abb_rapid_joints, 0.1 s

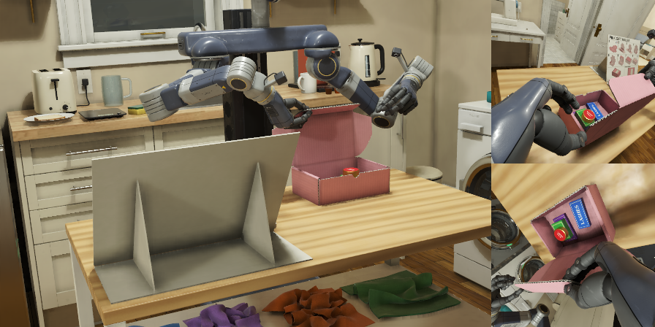R joints 47 82 -72 79 124 -86 100, 483 -78 236, -32 94 -7, 21 0 -98, 0, tips 15 40 123, 23 49 125, 6 53 124, -10 43 56, -22 41 51. L joints 75 54 -58 103 102 -76 20, 451 203 211, -12 -80 -59, -97 21 -8, 36, tips 15 -21 124, 23 -72 125, 6 -72 125, -10 -40 66, -21 -39 59. Torso joints 484. Base. Camera 1950 -869 494, -90 37 -23, 39 92 -5
T_ROB_R: MoveAbsJ [46.6,82.0,-72.4,79.3,124.5,-85.5,99.6], vmax, fine, tool0;
T_ROB_R: g_MoveTo 0.0;
T_ROB_R: Set_thumb [14.8,39.5,123.5];
T_ROB_R: Set_index [23.4,49.5,124.5];
T_ROB_R: Set_middle [5.6,53.1,124.1];
T_ROB_R: Set_ring [-9.9,42.7,55.7];
T_ROB_R: Set_little [-21.7,41.3,50.8];
T_ROB_L: MoveAbsJ [75.1,53.7,-57.9,102.7,101.8,-75.8,19.8], vmax, fine, tool0;
T_ROB_L: g_MoveTo 36.2;
T_ROB_L: Set_thumb [14.5,-20.9,124.2];
T_ROB_L: Set_index [23.3,-72.0,125.1];
T_ROB_L: Set_middle [6.2,-72.2,125.0];
T_ROB_L: Set_ring [-9.9,-40.3,66.4];
T_ROB_L: Set_little [-20.7,-38.8,59.4];
Set_torso [484.1];
Set_base [0.0,0.0,0.0];

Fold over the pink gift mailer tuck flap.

T_ROB_R: MoveAbsJ [44.2,81.1,-73.6,74.7,126.7,-89.2,101.4], vmax, fine, tool0;
T_ROB_R: Set_thumb [23.3,80.2,98.1];
T_ROB_R: Set_index [18.1,31.4,114.4];
T_ROB_R: Set_middle [4.2,35.0,112.3];
T_ROB_R: Set_ring [-10.1,43.0,55.6];
T_ROB_R: Set_little [-21.3,41.3,50.8];
T_ROB_L: g_MoveTo 36.3;
T_ROB_L: Set_thumb [14.5,-20.6,124.4];
T_ROB_L: Set_index [23.3,-72.2,125.1];
T_ROB_L: Set_middle [6.2,-72.3,125.0];
T_ROB_L: Set_ring [-9.9,-40.4,66.6];
T_ROB_L: Set_little [-20.4,-38.8,59.4];
